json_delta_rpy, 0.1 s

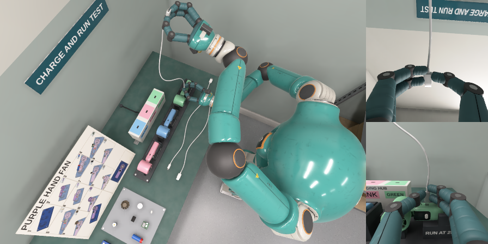R 583 -178 115, 100 -7 3, -7 -99 8, 3, tips 0 -10 145, 12 9 147, -12 10 147. L 624 -116 597, 95 -4 30, 5 100 -1, 8, tips 0 16 129, 12 -7 130, -12 -11 131. Base. Camera 394 303 1012, 13 -32 -94, -92 -40 1

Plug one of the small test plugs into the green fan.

{"right": {"position": {"x": -0.3, "y": 0.1, "z": -1.3}, "grip": 0.00}, "left": {"grip": 0.00}}
